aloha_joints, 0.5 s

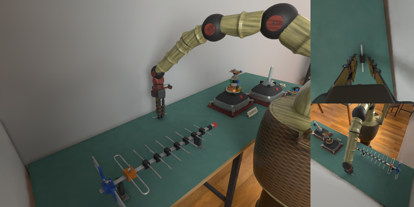R joints -16 59 26 47 0 47 -66, 758 215 809, 0 0 -100, 99 -13 0, 34. Torso joints 321. Base. Camera -126 794 1432, 75 -47 -47, -55 -83 -5
[-0.287, 1.038, 0.454, 0.824, -0.001, 0.815, -1.158, 0.26, 0.321, 0.000, 0.000, 0.000]

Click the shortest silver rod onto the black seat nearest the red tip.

[-0.287, 1.054, 0.452, 0.815, -0.001, 0.810, -1.158, 0.07, 0.321, 0.000, 0.000, 0.000]
